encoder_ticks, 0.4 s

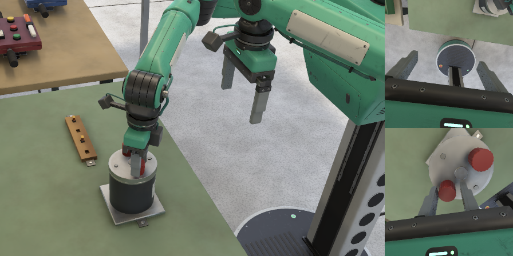R joints 96 -2 -106 53 -77 81 -90, 710 66 153, 2 -1 -100, -59 -81 0, 41. L joints 125 41 -103 97 -63 97 -124, 560 205 400, 0 0 -100, 0 -100 0, 110. Torso joints 667. Camera 1003 870 914, -37 -71 -60, -91 39 10
3143,2023,847,2652,1174,2972,1020,41,3470,2509,879,3155,1333,3153,631,110,667

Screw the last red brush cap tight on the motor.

3146,2024,845,2653,1181,2969,1141,1,3471,2508,879,3156,1334,3153,633,110,667
